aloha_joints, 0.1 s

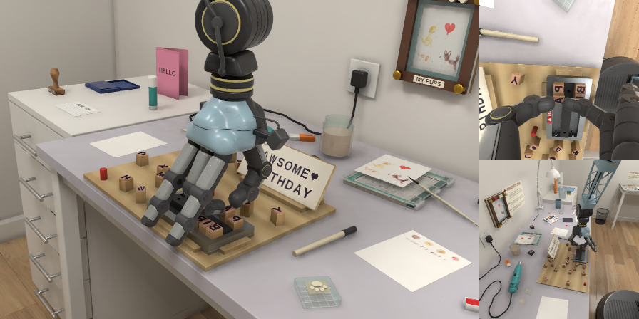R joints 1 41 -32 124 47 28 114, 531 -243 51, 0 0 -100, -100 5 0, 12, tips 0 -19 158, 30 115 165, 0 16 160, -30 116 164. Torso joints 477. Base. Camera 75 -712 399, 66 65 -38, 72 -70 5
[0.010, 0.712, -0.554, 2.160, 0.822, 0.485, 1.982, 0.08, 0.000, -0.019, 0.158, 0.030, 0.115, 0.165, 0.000, 0.016, 0.160, -0.030, 0.116, 0.164, 0.477, 0.000, 0.000, 0.000]

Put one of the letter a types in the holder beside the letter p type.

[0.038, 0.715, -0.523, 2.155, 0.804, 0.468, 1.996, 0.00, 0.000, -0.018, 0.157, 0.030, 0.117, 0.163, 0.000, 0.012, 0.159, -0.030, 0.116, 0.164, 0.477, 0.000, 0.000, 0.000]
